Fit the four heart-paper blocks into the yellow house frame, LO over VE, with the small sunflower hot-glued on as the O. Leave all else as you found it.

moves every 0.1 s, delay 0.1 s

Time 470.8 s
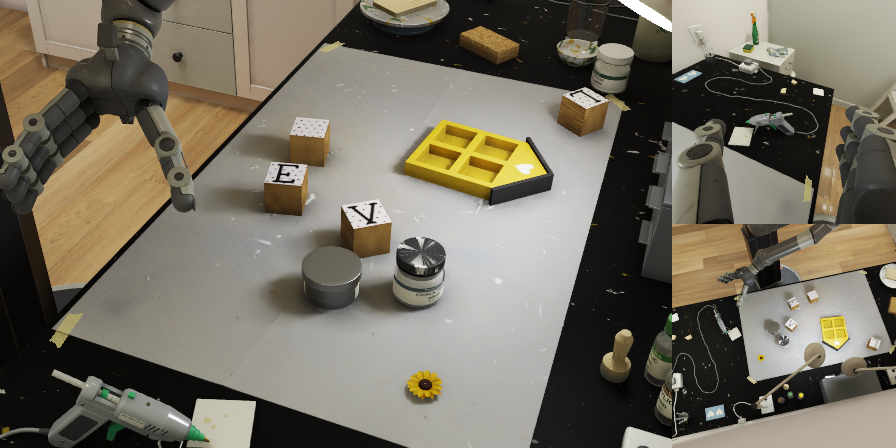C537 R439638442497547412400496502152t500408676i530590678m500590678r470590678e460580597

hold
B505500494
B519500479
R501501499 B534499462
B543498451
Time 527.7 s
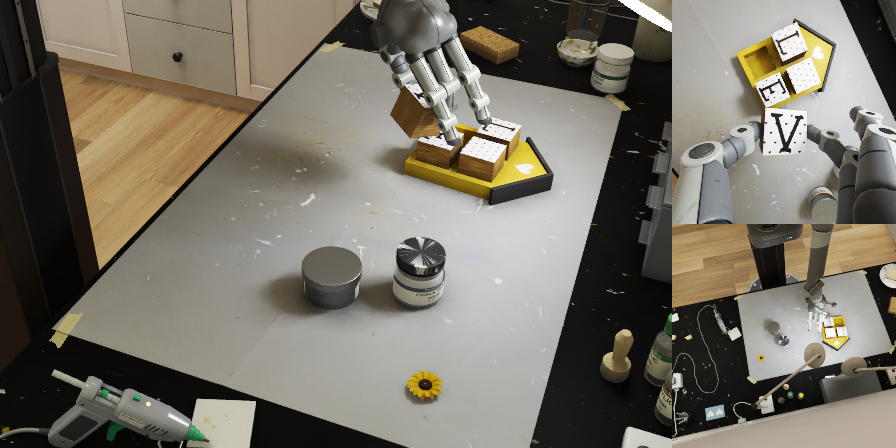C537 R536657533523597509554495416054t500460676i530595677m500537678r470599675e481503550

R510501519492517494500
R510502520493517493500
R510502520493517492500e490511539
R510503519493517492500e488515544
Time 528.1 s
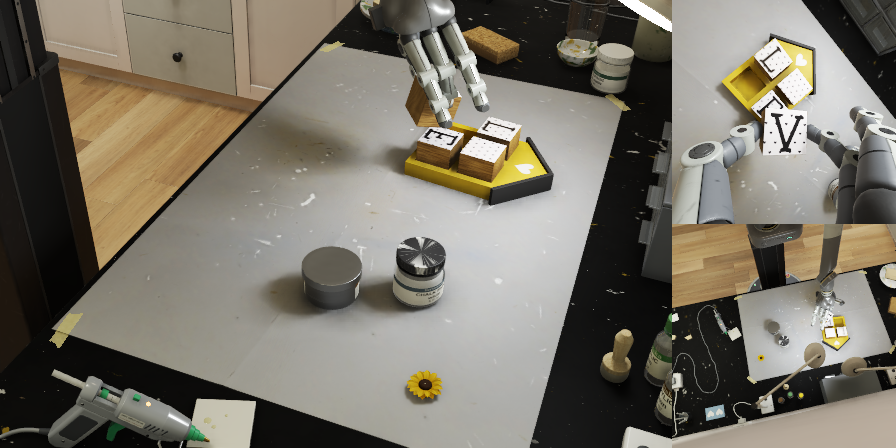C537 R541658542532594491528481406054t500460676i530595677m500537678r470599675e477505565

R510503519493517491500
R511503519494517491500e492515528
R511503519495517491500e497514518
R511504518495517492500e500515515
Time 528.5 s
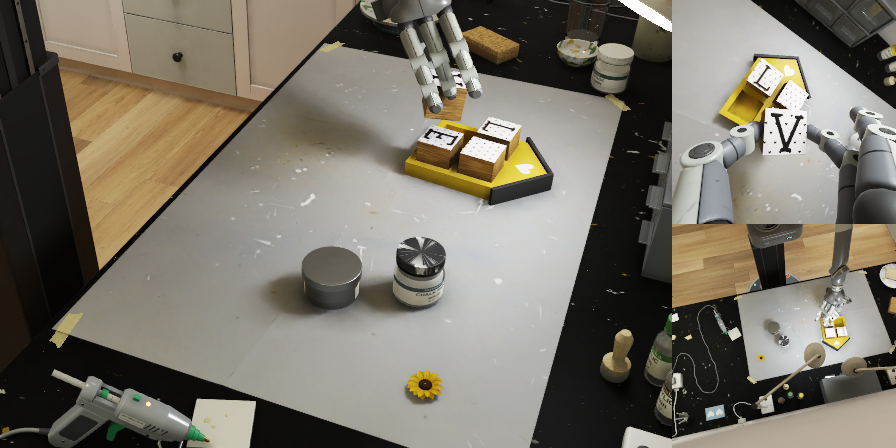C537 R545659550539588473499471404054t500460676i530595677m500537678r470599675e472511580

R511505520496517492500e502517513
R511505521497518493500e506518509
R511506519497518495500e508520507
R510510516498516497500
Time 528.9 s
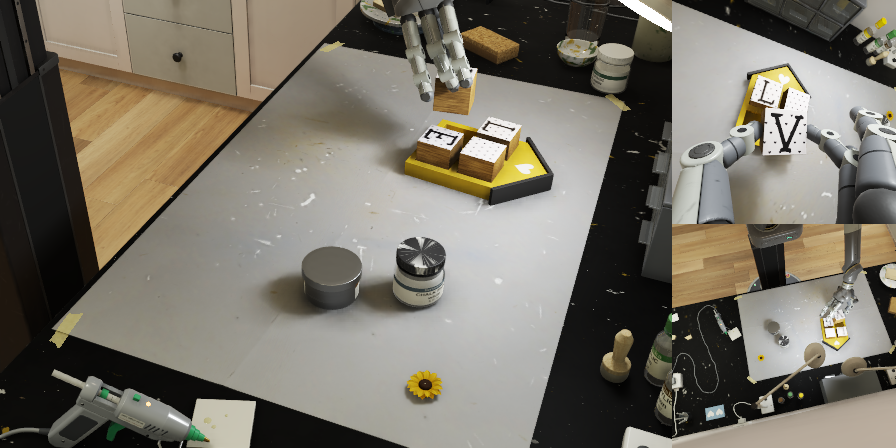C537 R550661558539582457469467411054t500460676i530595677m500537678r470599675e474518585

R507514513499513498500
R504517508499507498500
R502520504500502499500
R501521501
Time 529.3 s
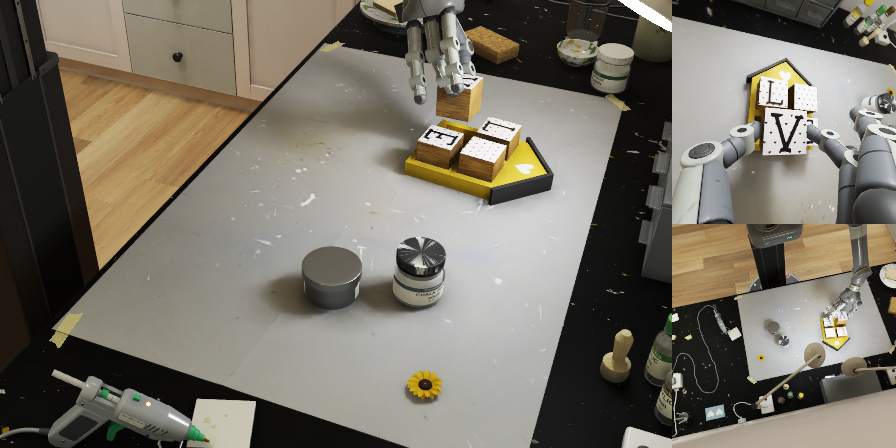C537 R553668563533580449454467418054t500460676i530595677m500537678r470599675e478528587

R500519500500500500500
R500514500
R500509500
hold
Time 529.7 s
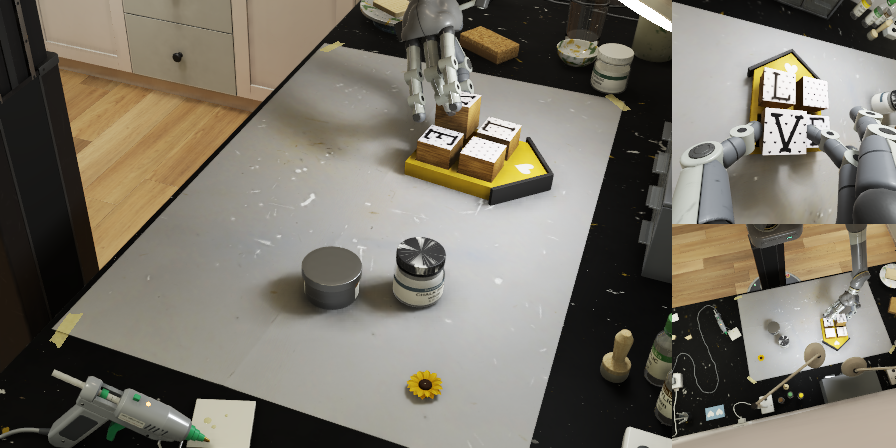C537 R553676563533580449454466418054t500460676i530595677m500537678r470599675e480536588

hold
hold
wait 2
R500502499501501500500
R501504499
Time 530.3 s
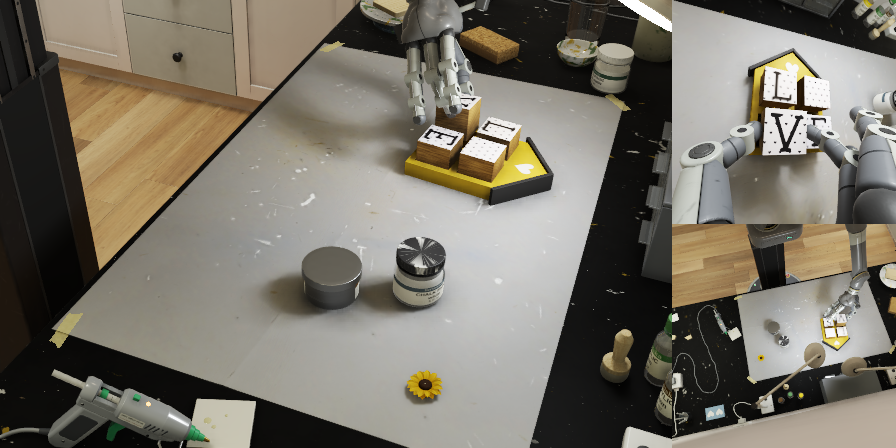C537 R553676563533580449454467418054t500460676i530595677m500537678r470599675e480537589

R501505500
R500505500
R499503500
R499501501
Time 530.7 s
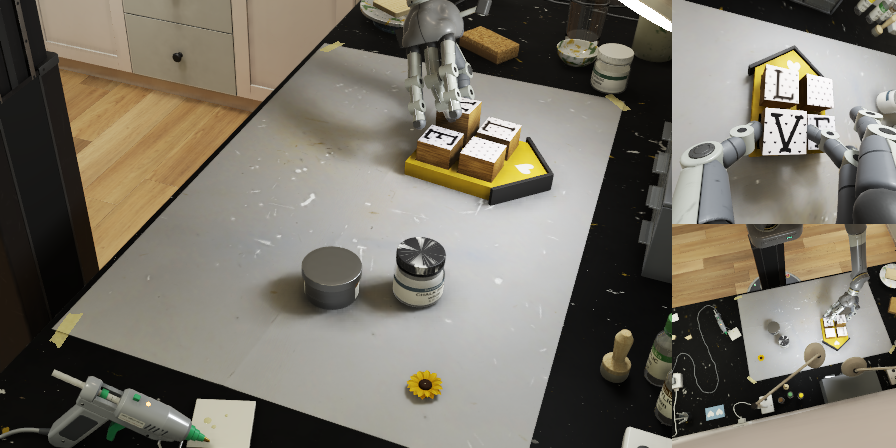C537 R553679563532580450453467418054t500460676i530595677m500537678r470599675e481538588

R499501503
R499501504
R499501502503500501500
R500501499505500501500
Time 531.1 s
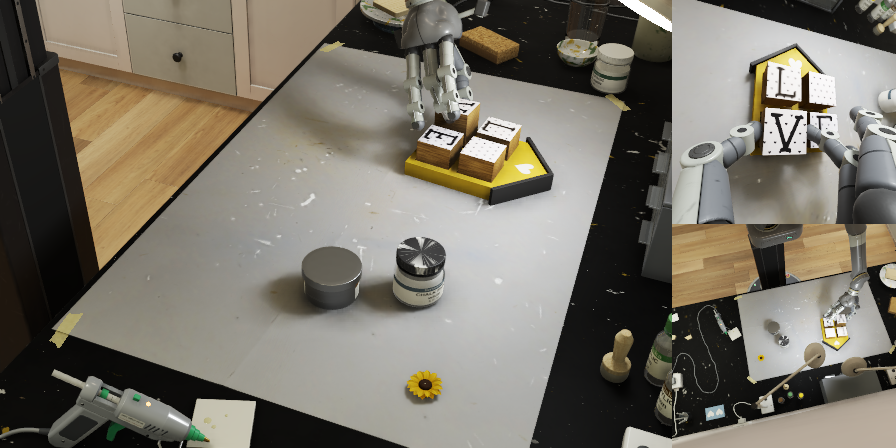C537 R553679564533580450453467418054t500460676i530595677m500537678r470599675e481539589

R501502496506500502500
R501502496506500502500
R501502496504500501500
R501501498t500506499m500491498r500499500
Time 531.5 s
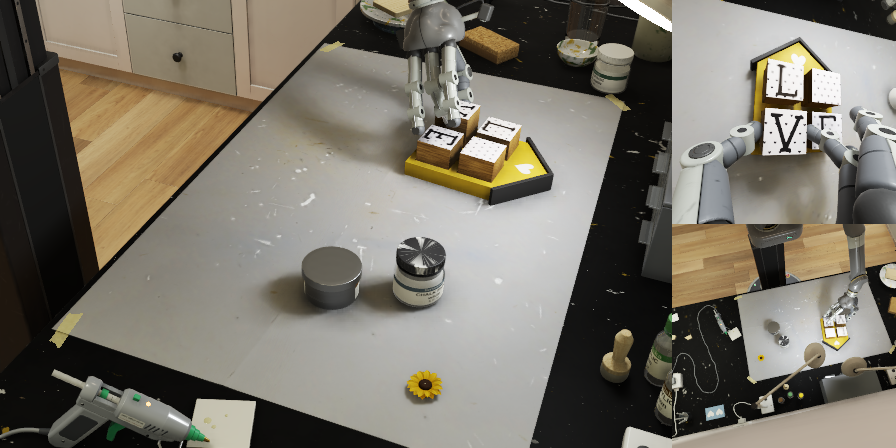C537 R553680563530585456454473415054t500460676i530595677m500537678r470599675e483536584

R500500499t500502500m500497500
Rt500499500m500501500r500501500
Rt500498500m500502500r500501500
Rt500498500m500503500
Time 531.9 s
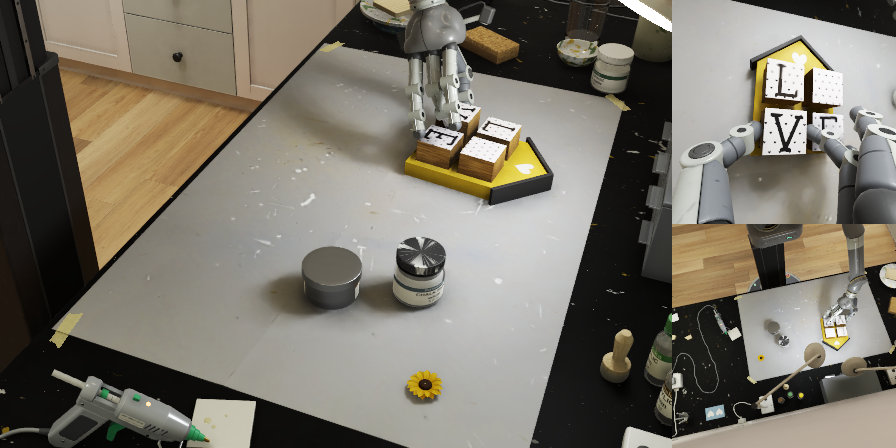C537 R553681563530585458454474415056t500459676i530595677m500538678r470598675e484536583

hold
hold
hold
Rm500502500
